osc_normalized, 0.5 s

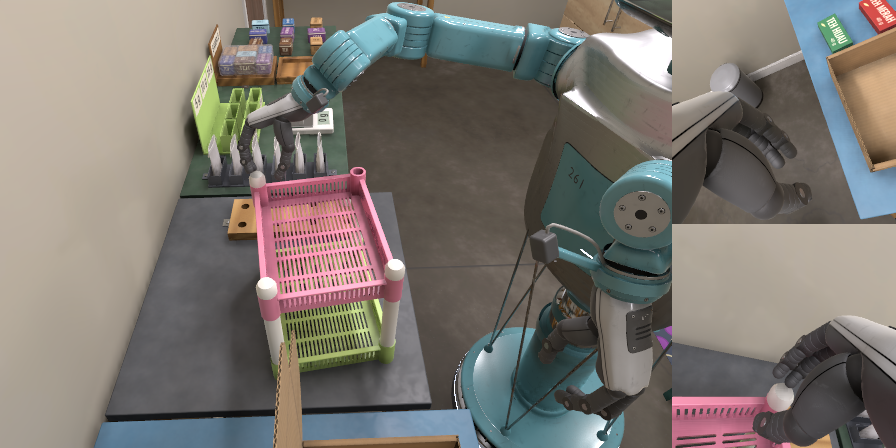R 676 -197 269, 23 23 -95, 79 -62 5, 40, tips 15 20 125, 22 73 125, 3 77 128. L 430 281 257, 16 -34 -93, 4 -94 35, 28, tips 15 -26 124, 22 -68 125, 4 -69 125. Base. Camera 744 468 742, -21 -71 -68, -96 29 -1

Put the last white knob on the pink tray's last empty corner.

[-0.203, -0.298, -0.033, -0.001, 0.008, -0.063, 0.18, 0.000, 0.000, 0.000, 0.000, 0.000, 0.000, 0.006, -0.028, -0.018, 0.000, 0.000, 0.000, 0.000, 0.000, 0.000, 0.42, 0.000, 0.000, 0.000, 0.000, 0.000, 0.000, 0.000, 0.000, 0.000, 0.000, 0.000, 0.000]
